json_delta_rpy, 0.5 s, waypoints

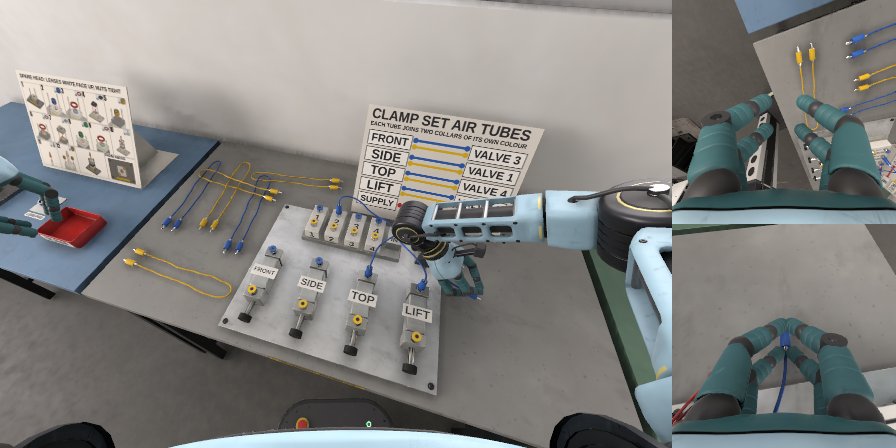R 375 -305 61, -33 -68 -66, -90 43 0, 0, tips 19 -3 132, 19 8 133, -19 10 133, -19 -6 133. L 441 547 234, -8 -12 -99, 83 -56 0, 25, tips 19 20 131, 19 -20 131, -19 -20 131, -19 20 131. Base. Head -1 52. Camera 129 0 611, 62 -1 -79, -1 -100 0

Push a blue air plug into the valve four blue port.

{"right": {"position": {"x": 14.3, "y": 11.6, "z": 84.0}, "rotation": {"roll": 5.1, "pitch": -2.4, "yaw": 3.1}, "thumb": {"thumb_x": 0.0, "thumb_y": 15.6, "thumb_z": -8.4}, "index": {"index_x": 0.0, "index_y": -23.7, "index_z": -12.8}, "middle": {"middle_x": 0.0, "middle_y": -24.2, "middle_z": -12.7}, "ring": {"ring_x": 0.0, "ring_y": 24.6, "ring_z": -13.6}}, "left": {"position": {"x": 0.2, "y": -0.1, "z": 0.0}, "thumb": {"thumb_x": 0.0, "thumb_y": 0.0, "thumb_z": 0.5}, "index": {"index_x": 0.0, "index_y": -0.1, "index_z": 0.8}, "middle": {"middle_x": 0.0, "middle_y": -0.1, "middle_z": 0.8}, "ring": {"ring_x": 0.0, "ring_y": 0.1, "ring_z": 0.8}}, "base": {"forward": -0.2, "left": -0.1, "turn_left": 0.0}}
